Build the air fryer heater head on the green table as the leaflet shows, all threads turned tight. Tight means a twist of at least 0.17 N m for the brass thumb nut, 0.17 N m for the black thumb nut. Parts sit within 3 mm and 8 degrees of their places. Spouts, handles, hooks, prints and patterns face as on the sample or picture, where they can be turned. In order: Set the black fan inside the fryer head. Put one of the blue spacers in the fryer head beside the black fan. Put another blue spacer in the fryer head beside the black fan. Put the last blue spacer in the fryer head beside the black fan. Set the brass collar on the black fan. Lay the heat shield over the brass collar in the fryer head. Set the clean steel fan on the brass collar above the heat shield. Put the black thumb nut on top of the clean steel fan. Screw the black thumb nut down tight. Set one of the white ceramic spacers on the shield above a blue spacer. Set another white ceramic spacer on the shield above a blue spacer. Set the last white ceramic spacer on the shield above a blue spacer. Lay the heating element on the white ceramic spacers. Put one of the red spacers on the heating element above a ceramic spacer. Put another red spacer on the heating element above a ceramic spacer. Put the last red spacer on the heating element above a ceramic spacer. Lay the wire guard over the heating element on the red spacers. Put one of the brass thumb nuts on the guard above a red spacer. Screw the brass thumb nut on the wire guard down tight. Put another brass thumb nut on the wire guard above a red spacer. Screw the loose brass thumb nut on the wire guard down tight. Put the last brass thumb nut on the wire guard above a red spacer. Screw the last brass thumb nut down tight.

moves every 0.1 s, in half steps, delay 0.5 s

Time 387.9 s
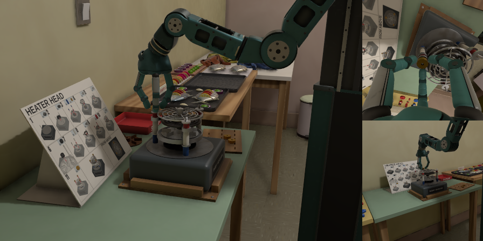C518 R483582533500600500591500459028t500478652i520511652m480511652e562539513

R500500500500606500500t500509497i492496496m508495495
R498500500500610500500t500512496i488493494m512493493
R498500500500608500500
R498500500502608500500
R498500502502610500500
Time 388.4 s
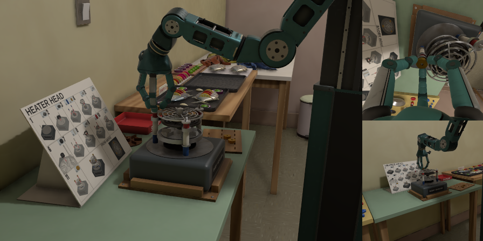C518 R483582533501600500577499436024t500478652i517510652m484509653e561539512

R500500502500610500500
R500498502500608500500
R500498502500600498500
R503498504500566498500i491495496
hold
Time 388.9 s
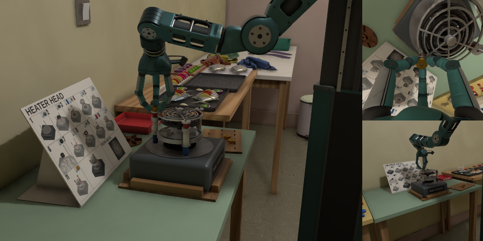C518 R483583533500600500489500401020t500480652i515509651m484509652e549530510

hold
Ri490495495
Rt500507497i492496496m509495496
R502500502498498500500t500502499i497499499m503498499
R502500502498494500500t500499500i501500500m499500500
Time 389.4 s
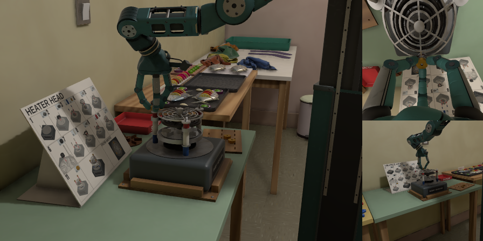C518 R483583533501600500422501437020t500481652i515509651m484509652e534513513

R502500502500484500500t500499500i501501500
R502500502500468502500t500498500i502501500m499501500
R500500500498438502500t500497500i502501500m498501500
R500502500498410500500t500496500i503501499m497502499
R500502500500396500500
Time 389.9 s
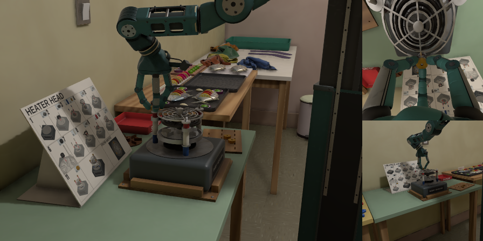C518 R483583533501600500422501437021t500480652i516509652m484509653e533512514

R502500500500394502500i502501500
R502500498500394502500i502501501m498501500
R502500500500394500500
R502500500500394500500
R500500502500394500500
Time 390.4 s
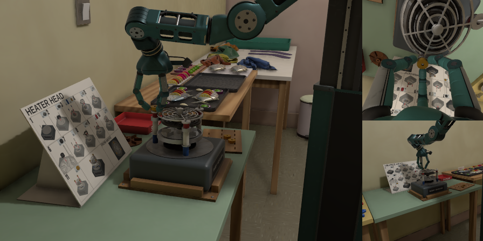C518 R483583534501600499464500407029t500476653i519511652m481511652e540522511

R500500502500394502500
R500500502500400502500
R502500500500436502500
R500500500
hold
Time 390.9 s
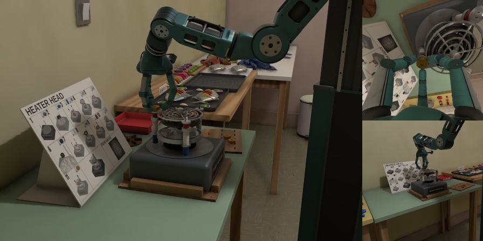C518 R483583533501600500556499417032t500475652i521512652m479512652e556536510

hold
R500500500500502498500t500503500i498499500m501499500
R502500500500504498500t500505500i496498500m503498500
R502500500500506500500t500505500
R502500500500506500500t500505500i496498500m503498500
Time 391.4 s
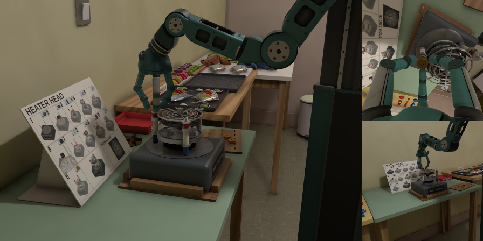C518 R483582534500600500592500461032t500475652i521512652m478512652e562539513

R500500500500508500500t500500499i496498500m503498501
R500500500500516500500t500500499i496498500m503498500
R502500500500550500500i500500499m504498500
R502500500500586498500t500501500i498499499m501499499
R500500498500604498500t500506498i494497497m506497497
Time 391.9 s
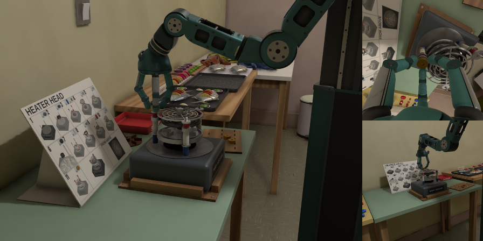C518 R483583534500600500591500458026t500479653i518510652m481511652e562539513

R498500498502610500500t500510496i489494495m510494495
R498500500502610500500t500511496i488493494m512493494
R498498500502608500500m512493494
R498498500500608500500t500509496
R498500500500608500500
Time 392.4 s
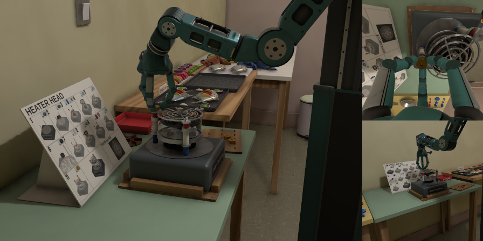C518 R483583534501600499563499423023t500479652i516509652m483510653e559538511

R498498500500610500500
R498498502500602500500
R500498502500564498500
R500498502500526500500
hold
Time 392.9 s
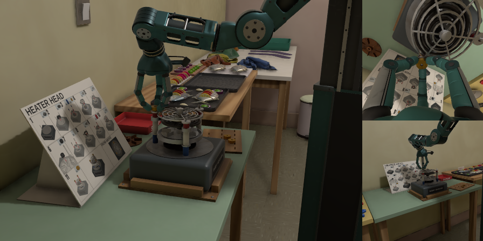C518 R483583533500600499470499405020t500481652i515508652m484510652e545527510

hold
R500500502500496500500t500507497i492495496m509494496
R500500502500492500500t500502499i497498499m503498499
R500500502498484500500t500499500i501500500m499500500
R500500502498470500500t500499500i501501500
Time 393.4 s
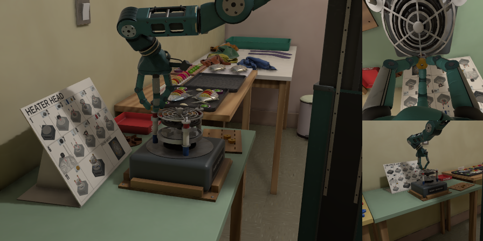C518 R483583533501600500422501438020t500481652i515508652m484510652e533512514

R500502502498438502500t500498500i501501500m498501500
R500502500498410502500t500498500i502501500
R502500500500396500500t500497500i502501500m497502500
R502500500500394500500t500498500i502501500
R502500500500394502500
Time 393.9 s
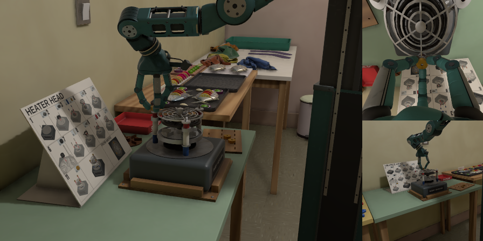C518 R483583533501600500427500432023t500479652i516509652m482510653e534513513

R502500500500394502500i502501500
R500500500500394502500t500499500i502501500
R500500500500394500500i502501500
R502500502500394500500m499500500
R500500502500402502500i501501500
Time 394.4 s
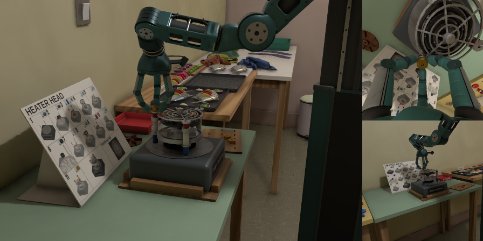C518 R483583534501600499501499400029t500476652i519511652m480512652e547528510

R500500502500436502500
hold
hold
hold
R500500498500502500500t500502500i498499500m503499500
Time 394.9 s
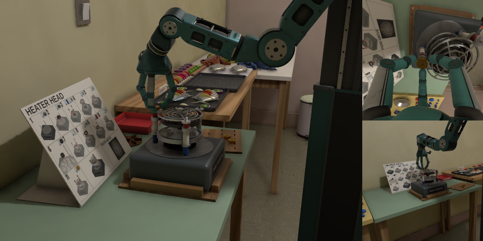C518 R483583533501600500583499444032t500475652i521512652m479512652e560538512

R500500500500504500500t500504500i496498500m504497500
R500500500500506500500t500504500
R502500500500506500500t500504500i496497500m505497500
R502500500500508500500t500504500i496497500m505497500
R500500500500516498500t500504500i496497500m501500500
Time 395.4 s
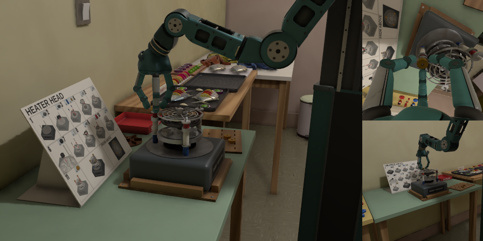C518 R483583534500600500592500461033t500475652i522512652m478512653e562539513

R500502500500554498500t500501500i499499500m502499499
R502502500500594498500t500504498i494497497m507496496
R502502500500614500500t500508496i490494494m512493494
R500502500502618500500t500511495i488493493m514492493
R500500500502618500500i489494494
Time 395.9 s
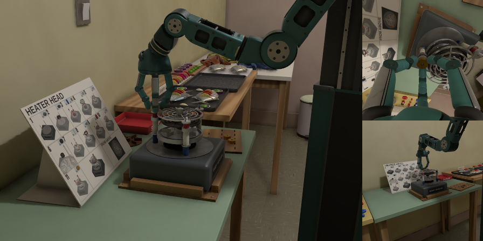C518 R483583533500600500589500455023t500480653i517510653m483510653e562539513

R500500500502618500500
R500500500500618500500
R500498500500616498500
R500498502500602498500
R502498502500588498500
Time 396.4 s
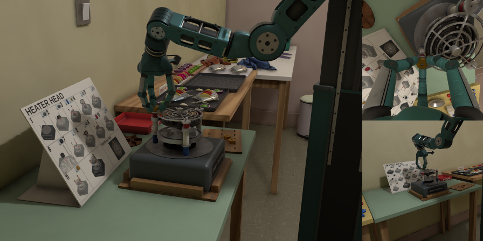C518 R483583533500600499522499402020t500481652i515509652m484509652e554534510

R502498500500574500500t500508497i491495496m511493495
R502498500500546500500t500507497i492495496m509494495
R502498500500518500500i493496497m509494496
Ri491495496m510493495
R502500500t500509496i490494495m512492494
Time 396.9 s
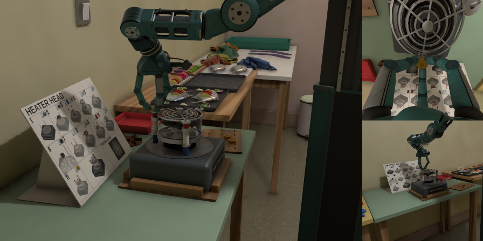C518 R483583533500600500430500429020t500481652i515509652m484509652e537517512

Rt500510496i488493494m513492493
Rm513492493
Rt500507497i491495496m510494495
R502500500500498500500t500502499i497498499m503498499
R502498500500494500500t500499500i501500500m499500500
